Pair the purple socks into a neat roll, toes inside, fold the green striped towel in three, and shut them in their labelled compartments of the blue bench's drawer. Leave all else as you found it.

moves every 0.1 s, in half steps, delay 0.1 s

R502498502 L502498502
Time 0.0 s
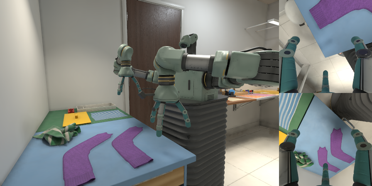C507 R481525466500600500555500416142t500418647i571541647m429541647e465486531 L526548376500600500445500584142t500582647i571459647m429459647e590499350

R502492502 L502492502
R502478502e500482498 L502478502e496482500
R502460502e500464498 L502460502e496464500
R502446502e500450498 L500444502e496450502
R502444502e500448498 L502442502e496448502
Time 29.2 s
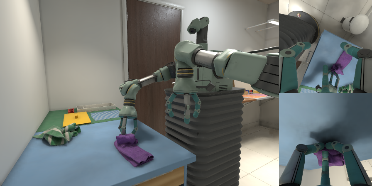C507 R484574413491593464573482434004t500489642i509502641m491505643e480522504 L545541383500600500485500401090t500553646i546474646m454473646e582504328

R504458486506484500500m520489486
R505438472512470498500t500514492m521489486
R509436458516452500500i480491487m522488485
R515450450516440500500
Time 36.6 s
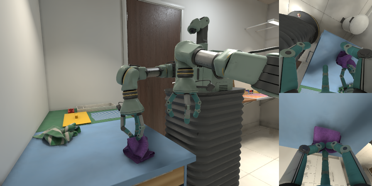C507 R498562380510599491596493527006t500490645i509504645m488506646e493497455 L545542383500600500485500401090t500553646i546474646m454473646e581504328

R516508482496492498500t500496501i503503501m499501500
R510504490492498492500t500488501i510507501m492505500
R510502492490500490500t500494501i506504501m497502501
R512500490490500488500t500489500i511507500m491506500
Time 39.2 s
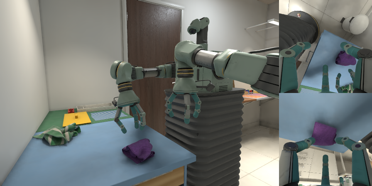C507 R495553386521596481593486533064t500460647i534520646m466520647e485498468 L545541383500600500485500401090t500553646i546474646m454473646e581504328

R464496513504490516500t500508500i493496500m507496500
R426496524509480532500t500502500i497499500m503498500
R399492532513470544500t500510498i488493497m512493497
R393494534513468548500t500505500i496498500m504498500
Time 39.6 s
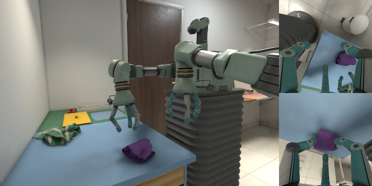C507 R484553390507599487590499543053t500465646i529517646m471517646e485492468 L545541383500600500485500401090t500553646i546474646m454473646e581504328

R389492534515466550500m504498500
R387494536513466552500t500503501i498499502m501499502
R387494536513466552500t500505498i493496498m507496498
R387496536513466550500t500514495i482489493m518490493
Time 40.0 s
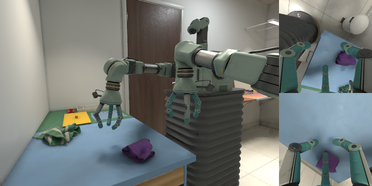C507 R462553396476597494575522563041t500471646i524514646m476514646e485485469 L545542383500600500485500401090t500553646i546474646m454473646e581504328

R387496536515468550500t500503500i496498499m504498499
R389498536515468552500t500497502i505503502m495503502
R391508532517468552500
R395522526519468550500
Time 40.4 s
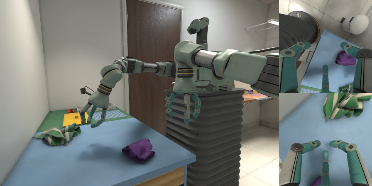C507 R439553402447585495550535579035t500473646i522513646m478513646e483484472 L545541383500600500485500401090t500553646i546474646m454473646e581504328

R414536516519474544500
R440540505517480534500
R470530501510490520500
R490512500504496510500
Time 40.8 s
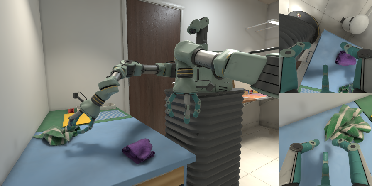C507 R426559404430572496530535589040t500472647i524514646m476514646e484491470 L545542383500600500485500401090t500553646i546474646m454473646e582504328

R500500502
hold
hold
R490514504
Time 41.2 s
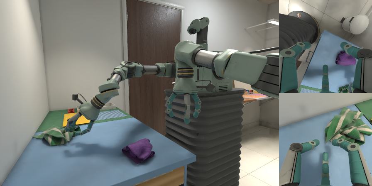C507 R425560403429570496529535589040t500472647i524514646m476514646e484491470 L545541383500600500485500401090t500553646i546474646m454473646e581504328

R478530502
R468540503498500500500
R466538503
R466530503
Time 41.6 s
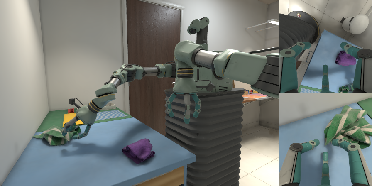C507 R420566403429571495530535589040t500472647i524514646m476514646e485498468 L545542383500600500485500401090t500553646i546474646m454473646e581504328

R468524503
R470518505
R472514507
R482506504
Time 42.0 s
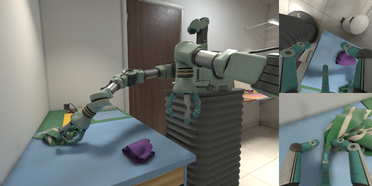C507 R414571403429571495530536589040t500472647i524514646m476514646e487504465 L545541383500600500485500401090t500553646i546474646m454473646e581504328

hold
hold
Rt500504500i497498500m503498500
Rt500505500
Rt500505500i496498500m503498500
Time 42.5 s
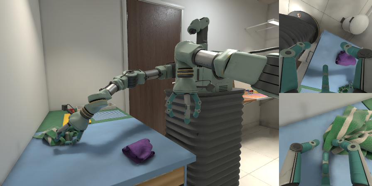C507 R413571403429571495530536589036t500474647i523514646m478513646e488505464 L545541383500600500485500401090t500553646i546474646m454473646e581504328

Rt500505500i496498500m503498500
Rt500505500i496498500m503498500
Rt500505500i496498500m503498500
Rt500505500i496498500m504498500
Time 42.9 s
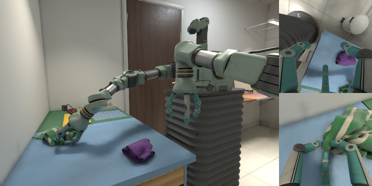C507 R412571403429571495529536589026t500481647i519511646m481511646e488505464 L545541383500600500485500401090t500553646i546474646m454473646e581504328

Rt500505500i496498500m504498500
Rt500505500i496498500m504498500
Rt500505500i496497500m504498500
Rt500505500i496497500m504498500
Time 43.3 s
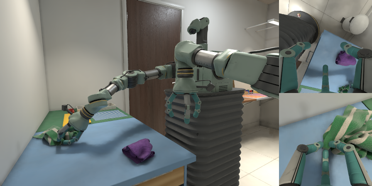C507 R412571403429571495529536589016t500487647i515509646m485509646e488505464 L545541383500600500485500401090t500553646i546474646m454473646e581504328

Rt500505500i496497500m504498500
Rt500505500i496498500m504497500
Rt500505500i495498500m504497500
Rt500505500i495497500m504497500
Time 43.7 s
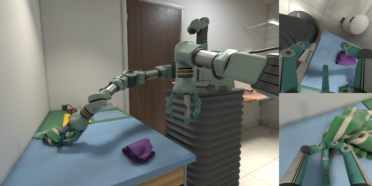C507 R412571403429570495529536589006t500492647i511506647m489506647e488505464 L545541383500600500485500401090t500553646i546474646m454473646e581504328

Rt500506500i495497500m505497500
Rt500506499i494497499m506497499
Ri493496499m507496499
Rt500504498i495497498m504497498
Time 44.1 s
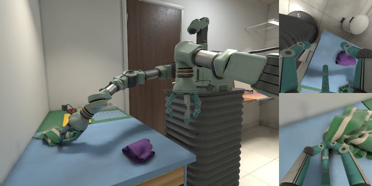C507 R412571403429570495529536589002t500495649i509506649m490506649e488505464 L545541383500600500485500401090t500553646i546474646m454473646e581504328

Rt500513493i485491491m515491491
Rt500522487i474485481m525485481
Rt500528482i468481473m532482474
Rt500527482
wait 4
R504496504
hold
R504494504
hold
hold
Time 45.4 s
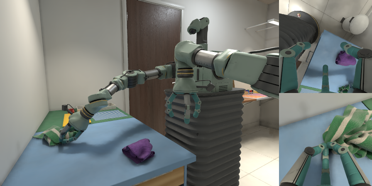C507 R413571403429570495529536589001t500496648i509506649m491506649e488505464 L545541383500600500485500401090t500553646i546474646m454473646e581504328

hold
R524478503504496494500 Lt500495500i496502500m504502500
R546460505506492488500 Lt500488500i489506500m511506500
R576448512510488482500 Lt500488500m511506500
R596454522512486478500 Lt500488500i490506500m510506500
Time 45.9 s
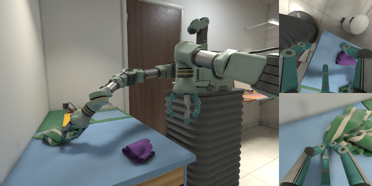C507 R418567404433574495528532590001t500496648i508506649m491506649e485497469 L545542383500600500485500401076t500546646i540477647m460477646e581504328

R611466534513484474500 Lt500489500i490506500m510506500
R613478542513484474500 L496498504t500489500i490506500m510506500
R613490548511484474500 L464502517500498500500t500497499i496502499m504503499
R611496554509482474500 L429506530500494500500t500490497i487508496m513508496
